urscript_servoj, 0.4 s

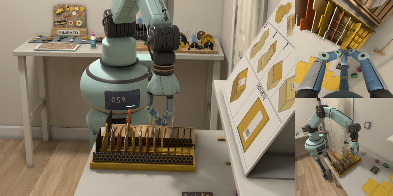R joints -6 46 63 -1 64 -71, 621 63 150, 0 0 -100, 21 98 0, 0, tips 0 -8 146, 5 4 145, -5 4 146. Torso joints 281. Base. Camera 1928 -191 689, -93 15 -33, 15 99 1
servoj([-0.1012, 0.7963, 1.1052, -0.0176, 1.1108, -1.2471])
rq_move(255)
set_thumb([0.000, -0.008, 0.146])
set_index([0.005, 0.004, 0.145])
set_middle([-0.005, 0.004, 0.146])
set_torso([0.281])
set_base([0.000, 0.000, 0.0000])

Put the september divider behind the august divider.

servoj([-0.0973, 0.8553, 0.9899, -0.0073, 1.2394, -1.2738])
rq_move(242)
set_thumb([0.000, 0.007, 0.137])
set_index([-0.012, -0.007, 0.132])
set_middle([0.012, -0.007, 0.133])
